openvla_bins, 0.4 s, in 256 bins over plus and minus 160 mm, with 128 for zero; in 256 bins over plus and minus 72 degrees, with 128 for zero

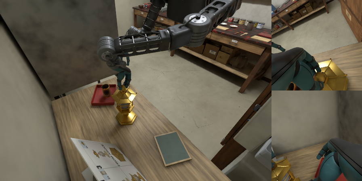R -89 -163 824, 11 99 -5, -99 10 -8, 42, tips 15 8 124, 15 85 126, 7 44 74, -10 40 66. L -66 -20 681, -13 86 49, -54 35 -76, 21, tips 15 -28 124, 24 -65 125, 6 -64 125, -10 -43 56. Camera 690, -2 -75 -66

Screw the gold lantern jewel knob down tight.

128 128 128 128 128 128 112 128 128 128 128 128 128 128 128 128 128 128 128 128 128 127 129 175 170 17 128 128 128 128 128 128 128 128 128 128 128 128
